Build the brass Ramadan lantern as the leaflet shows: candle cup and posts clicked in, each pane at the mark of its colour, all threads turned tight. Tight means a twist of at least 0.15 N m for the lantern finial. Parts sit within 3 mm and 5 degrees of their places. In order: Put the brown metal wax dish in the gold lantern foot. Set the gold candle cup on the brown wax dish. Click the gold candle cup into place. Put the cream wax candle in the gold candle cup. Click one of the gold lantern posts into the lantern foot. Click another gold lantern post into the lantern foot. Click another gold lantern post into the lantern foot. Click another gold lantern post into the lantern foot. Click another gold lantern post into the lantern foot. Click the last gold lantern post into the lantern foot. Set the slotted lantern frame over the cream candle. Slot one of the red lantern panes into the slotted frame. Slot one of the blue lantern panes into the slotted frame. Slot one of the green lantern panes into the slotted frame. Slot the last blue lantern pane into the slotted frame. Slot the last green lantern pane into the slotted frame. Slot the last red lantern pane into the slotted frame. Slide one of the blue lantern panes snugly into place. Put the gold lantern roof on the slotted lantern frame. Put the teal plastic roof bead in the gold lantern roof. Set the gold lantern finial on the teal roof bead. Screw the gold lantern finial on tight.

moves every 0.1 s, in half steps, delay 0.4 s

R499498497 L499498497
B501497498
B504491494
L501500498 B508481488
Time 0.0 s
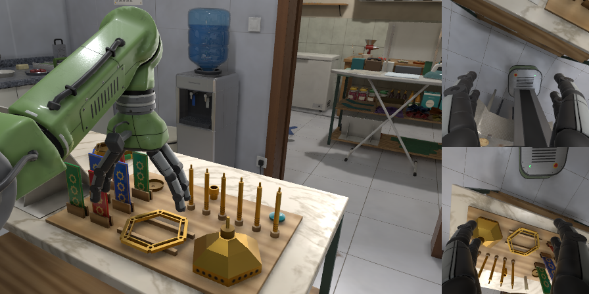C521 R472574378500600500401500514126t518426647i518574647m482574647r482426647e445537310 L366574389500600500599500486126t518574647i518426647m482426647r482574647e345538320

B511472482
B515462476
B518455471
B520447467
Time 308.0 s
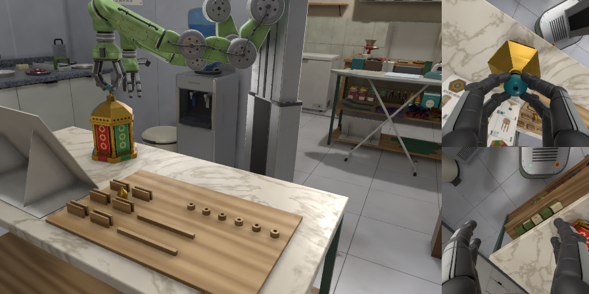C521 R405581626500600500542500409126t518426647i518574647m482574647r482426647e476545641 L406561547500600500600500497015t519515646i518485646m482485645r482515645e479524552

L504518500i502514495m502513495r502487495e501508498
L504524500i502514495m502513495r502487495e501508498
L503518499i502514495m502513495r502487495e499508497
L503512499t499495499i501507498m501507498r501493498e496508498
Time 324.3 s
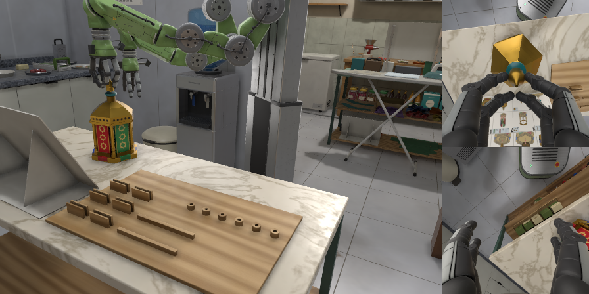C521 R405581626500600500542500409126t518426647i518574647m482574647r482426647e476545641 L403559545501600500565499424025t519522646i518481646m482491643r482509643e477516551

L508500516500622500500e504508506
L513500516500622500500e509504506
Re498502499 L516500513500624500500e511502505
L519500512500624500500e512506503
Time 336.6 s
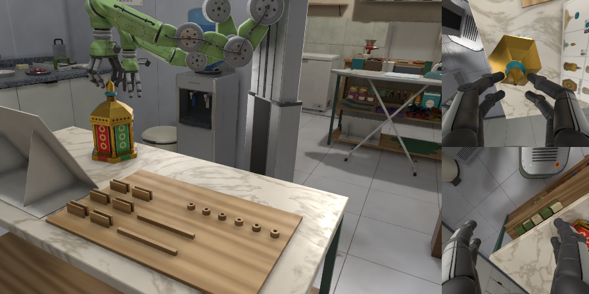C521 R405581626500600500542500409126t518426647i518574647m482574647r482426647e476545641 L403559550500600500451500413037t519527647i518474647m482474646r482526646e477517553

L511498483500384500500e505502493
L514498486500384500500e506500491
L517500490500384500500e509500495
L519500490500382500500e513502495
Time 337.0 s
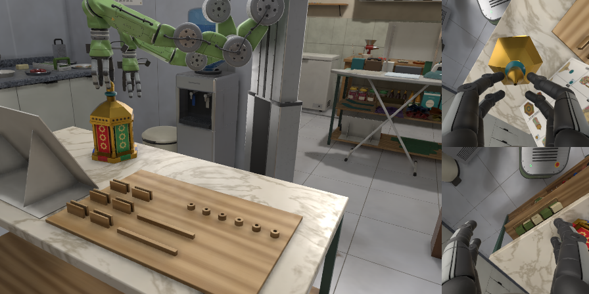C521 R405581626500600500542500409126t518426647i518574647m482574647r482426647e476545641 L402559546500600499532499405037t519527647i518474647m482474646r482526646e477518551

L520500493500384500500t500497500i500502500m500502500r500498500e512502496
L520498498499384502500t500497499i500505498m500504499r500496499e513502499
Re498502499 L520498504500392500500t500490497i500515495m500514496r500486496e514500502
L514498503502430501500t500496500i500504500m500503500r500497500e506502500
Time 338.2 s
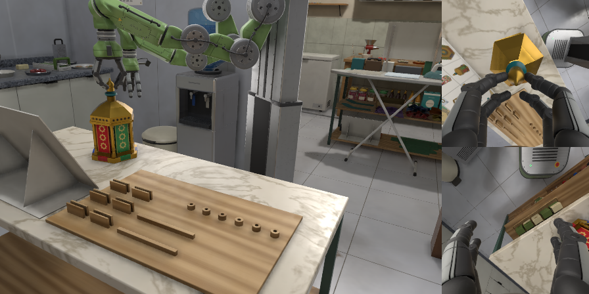C521 R405581626500600500542500409126t518426647i518574647m482574647r482426647e476545641 L408559543500600500591500542024t519521646i518481645m482494640r482506640e482519550

L503496499500504500500t500483494i500524490m500508496r500491496
L501498498500520500500t500485495i500521492m500506497r500494497
L497498497500542500500t500487496i500518494m500503499r500497499
L493498497500576500500t500489497i500515495m500501500r500499500
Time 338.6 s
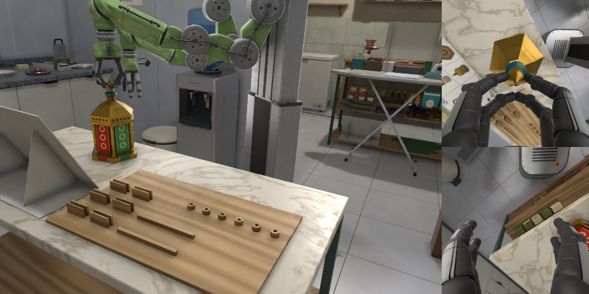C521 R405581626500600500542500409126t518426647i518574647m482574647r482426647e476545641 L408559543500600500591500542023t518520646i518481646m482495641r482506642e482519550

L487498499500604500500t500491497i500513496m500499501r500501500
L484500502500620500500t500493498i500511497m500497501r500503501
L484500507502624501500t500494498i500509498m500495502r500505502e485488500
L487500510500624500500t500495498i500507498m500494502r500505502e484498502
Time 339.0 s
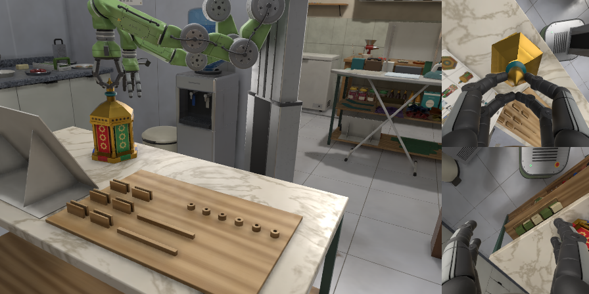C521 R405581626500600500542500409126t518426647i518574647m482574647r482426647e476545641 L407559543500600499599500513024t518520646i518480646m482494642r482507642e481517550

L490500513500624500500t500496499i500506499r500505502e485504505
L494498515500622500500i500506498e489500506
L498500516500624500500t500493498i500510497m500502499r500498499e493500506
L501500518500624500500t500492498i500511497m500503499r500496499e499500508
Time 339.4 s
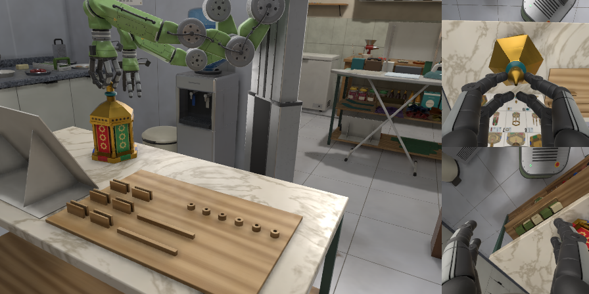C521 R405581626500600500542500409126t518426647i518574647m482574647r482426647e476545641 L403559544500600500574500432025t519521646i518480646m482489644r482511644e478514551

L506498517500624500500e501502507
L511498515500624500500t500493498e506502507
L514500514500622500500t500494498i500509497m500499500r500501500e509504506
L517500511500622500500t500496498i500507498m500497501r500504501e511506505
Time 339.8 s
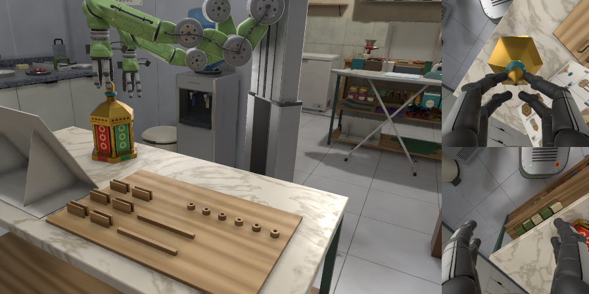C521 R405581626500600500542500409126t518426647i518574647m482574647r482426647e476545641 L402559548500600500494500400025t519521646i518480646m482489644r482512644e477514552

L519500508500624500500t500497499i500505499m500495502r500505502e512506503
L520500504500624500500t500497499r500505501e513508501
L522498500500624500500t500494498i499509497m500501499r500499499e515504500
L521500496500624500500t500493498i499511496m500504498r500496498e516502498
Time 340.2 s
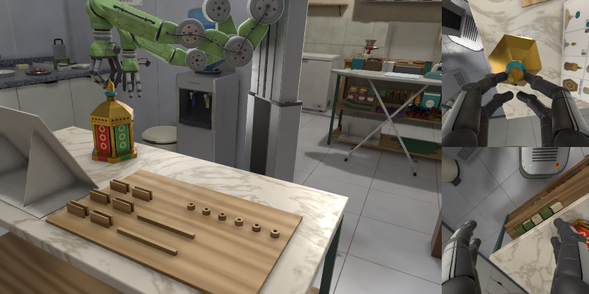C521 R405581626500600500542500409126t518426647i518574647m482574647r482426647e476545641 L404559551500600500419500441025t519521646i518479647m482489644r482511644e479515554

L520500493500624500500t500492498i499513496m500506498r500494498e514502497
L519498490501622498500t500491497i499514495m500506498r500495498e510504496
Re498502499 L516498487501624498500m500503499e509500495
L511498483500624500500t500493497i499511496m500500501r500500501e507500492
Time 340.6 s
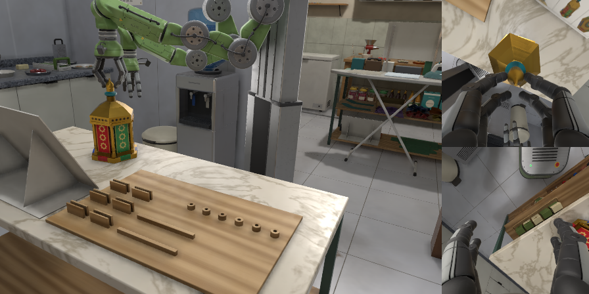C521 R405581626500600500542500409126t518426647i518574647m482574647r482426647e476545641 L408560552500600500404500527025t519521646i518480646m482488644r482513644e483516554

Re498502499 L509498482500616500500t500494498i499509497m500497501r500503501e505496493
L507498488500574500500t500495499i499508498m500496502r500504502
L504498495500530500500
hold
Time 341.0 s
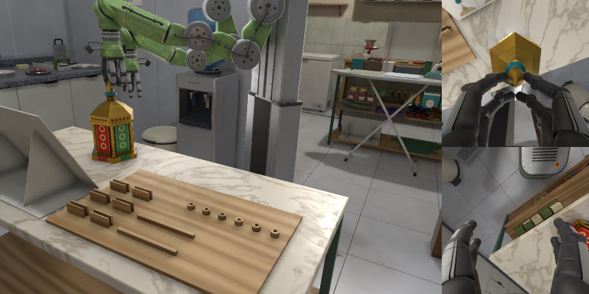C521 R405581626500600500542500409126t518426647i518574647m482574647r482426647e476545641 L410560549500600500460500591025t519520646i518480646m482492643r482509643e485516553

hold
Lt500496498i499506498m500498500r500502500
Lt500497499i499505499m500497501r500503501
Lt500498499i500503499m500499500r500501500
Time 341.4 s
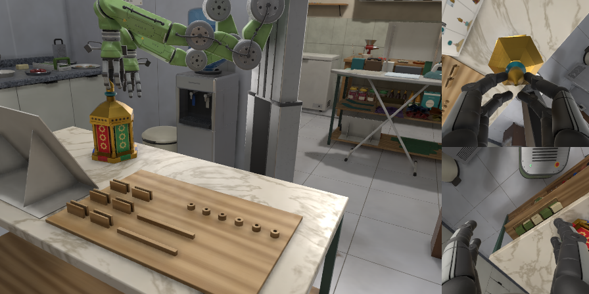C521 R405581626500600500542500409126t518426647i518574647m482574647r482426647e476545641 L411560548500600500492500600025t519521647i518479647m482488645r482512645e486515552

Lt500499500i500501500m500501500r500499500
Lt500501500i500499500m500501500r500499500
Lt500502500i500498500m500499500r500501500
L503498499t500502500i500498500m500498500r500502500
Lt500503500i500497500m500497500r500503500
Lt500504500i500496500m500490501r500509501
Lt500503500m500490501r500510501
Lm500491501r500509501
Lr500505501
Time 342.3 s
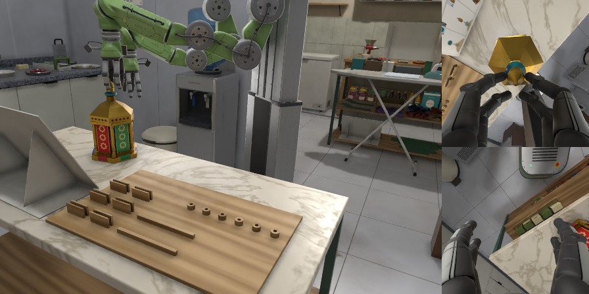C521 R405581626500600500542500409126t518426647i518574647m482574647r482426647e476545641 L411559548500600500491500600032t519524647i518476647m482485645r482515645e486515552

hold
hold
L503498503500474500500r500501500
L500498511500430500500
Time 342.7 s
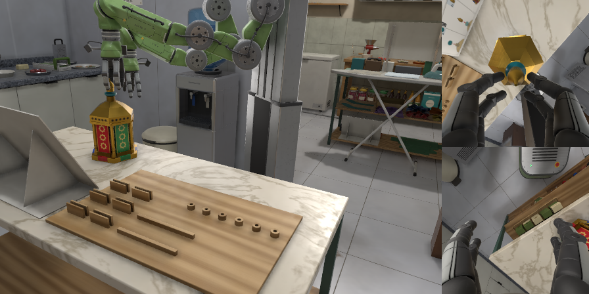C521 R405581626500600500542500409126t518426647i518574647m482574647r482426647e476545641 L411559548500600500491500600038t519527647i518473647m482475646r482525646e486515552

L497498514500398500500
L494498515500384500500
Re498502499 L491500511500382500500e485508505
L487498510499382502500e483500504
L486498507499384502500e482498501
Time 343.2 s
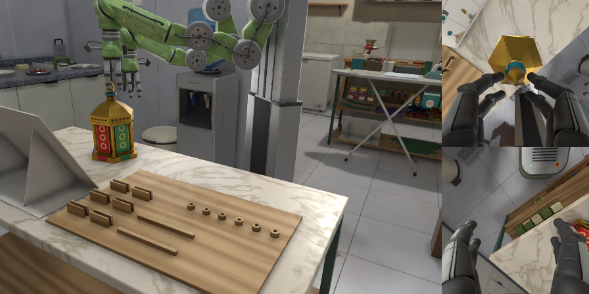C521 R405581626500600500542500409126t518426647i518574647m482574647r482426647e476545641 L410559549500600500460500592038t519527647i518473647m482474646r482526646e484518553

L486498503500382500500e478498500
L486498498500382500500e479494498
L485498494499384502500e482496497
L487498490499382502500e486496497
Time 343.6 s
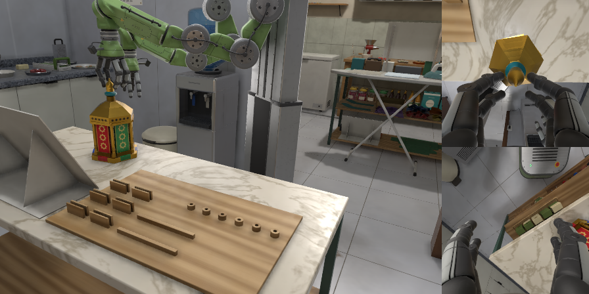C521 R405581626500600500542500409126t518426647i518574647m482574647r482426647e476546641 L408559552500600500405500531038t519527647i518473647m482474646r482526646e481519554

L490498487500382500500e488498493
L493498484502382501500e486504492
Re496500498 L496498483499382502500e490506492
L499498482499382502500e497500492
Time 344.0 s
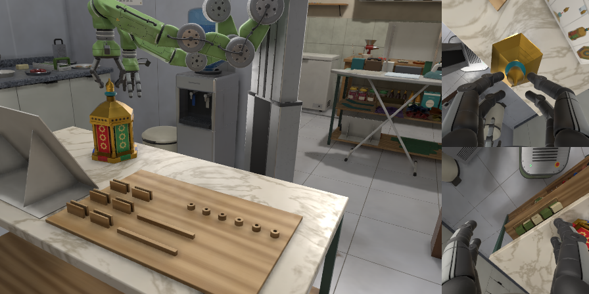C521 R405581626500600500542500409126t518426647i518574647m482574647r482426647e476546641 L404559551500600499414500450038t519527647i518473647m482474646r482526646e478518554

Re498496499 L501496481499382502500e497500490
L508498481500382500500e501500492
L511500483500382500500e504500491
L513500484500382500500e507500492
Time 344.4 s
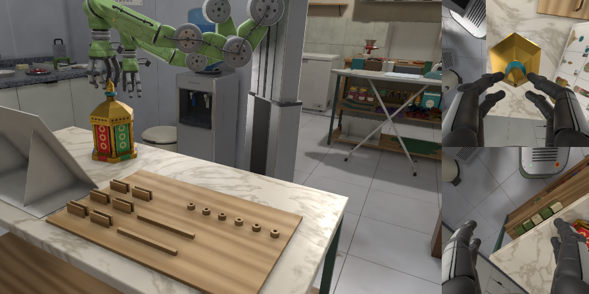C521 R405581626500600500542500409126t518426647i518574647m482574647r482426647e476546641 L402559548500600499481500402038t519527647i518473647m482474646r482526646e476518552

L516500487502382501500e509504493
L519498490500384500500e511504494
L520498493500384500500e512502496
L520498498500382500500t500498500i500503499m500502500r500498500e513500499
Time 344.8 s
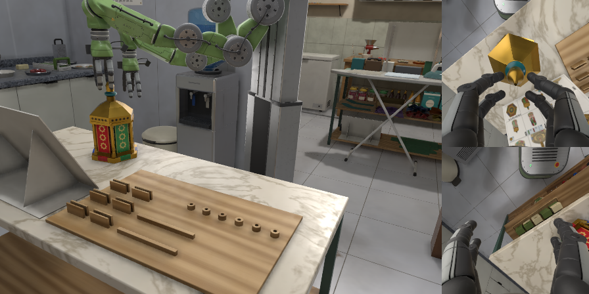C521 R405581626500600500542500409126t518426647i518574647m482574647r482426647e476545641 L403559545500600499561499421038t519527647i518473647m482474646r482526646e477518551

L521498502500382500500t500491498i500513496m500511497r500488497e513504501
L516498502500408500500t500495500i500505500m500504500r500496500e508510501
L510500502500454500500t500496500i500503501m500503501r500497501e502508501
L504500500500486500500t500502501i500497502m500501502r500498502
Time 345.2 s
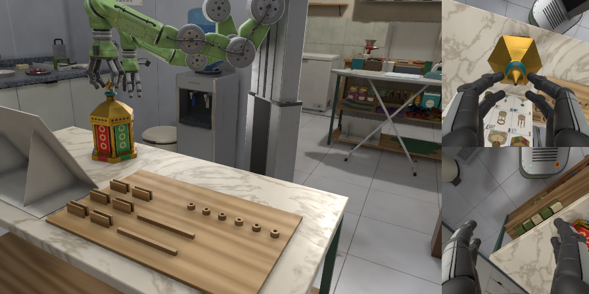C521 R405581626500600500542500409126t518426647i518574647m482574647r482426647e476545641 L406559543500600500600500493038t519527647i518473647m482474646r482526646e480519550

Li500497500m500503501
Li500498500m500505500r500495500
Lm500505500r500494500
Lm500505500r500494500
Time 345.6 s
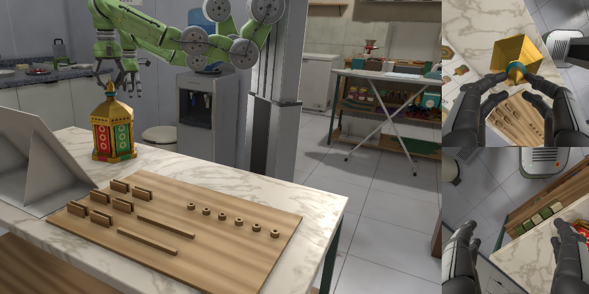C521 R405581626500600500542500409126t518426647i518574647m482574647r482426647e476545641 L408559543500600500590500544028t519522647i518478647m482480646r482521646e482520550

Lm500505500r500494500
Lm500505500r500494500
Lm500505500r500494500
Lm500505500r500494500
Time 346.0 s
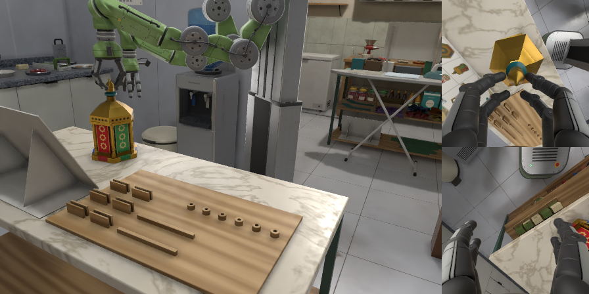C521 R405581626500600500542500409126t518426647i518574647m482574647r482426647e476545641 L408559543500600500590500545032t519524647i518476647m482485647r482515647e481520550

Lm500505500
Lt500493498i500510497m500509496r500490495
Lt500479492i500528489m500525485r500474484
Lt499500500i500503501m500503500r500498500
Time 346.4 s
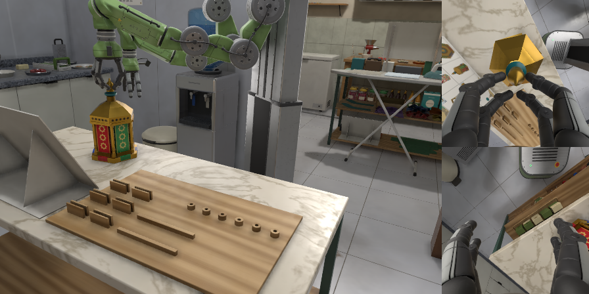C521 R405581626500600500542500409126t518426647i518574647m482574647r482426647e476545641 L408559543500600500590500544032t519524647i518476647m482491647r482508647e481520550

Lt499490496i500514495m500516492r500484492
Lt500477490i500531485m500532480r500468479
Lt500467482i500543473m500542465r500457464
Lt500468483m500542466
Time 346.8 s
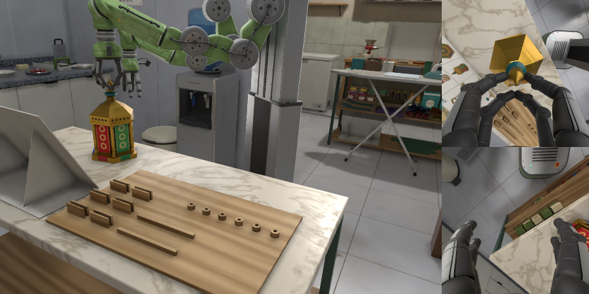C521 R405581626500600500542500409126t518426647i518574647m482574647r482426647e476545641 L408559543500600500590500544025t519521646i518480646m482494646r482505646e482520550

hold
hold
hold
hold
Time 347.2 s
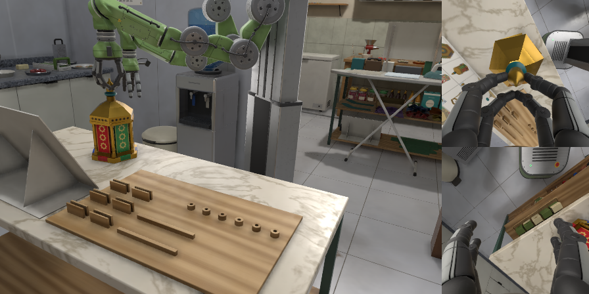C521 R405581626500600500542500409126t518426647i518574647m482574647r482426647e476545641 L408560543500600500590500544023t518519645i518481646m482495646r482504646e482520550

L504494502
hold
hold
hold
hold
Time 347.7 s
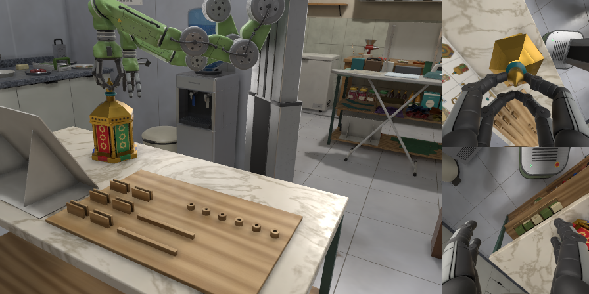C521 R405581626500600500542500409126t518426647i518574647m482574647r482426647e476545641 L408560543500600500590500544022t518519645i518481646m482495646r482504646e482520550

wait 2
L504498500500504500500
L501498498500520500500
L497498497500542500500
L493496497502572501500
L490496498502598501500
L487496501500612500500
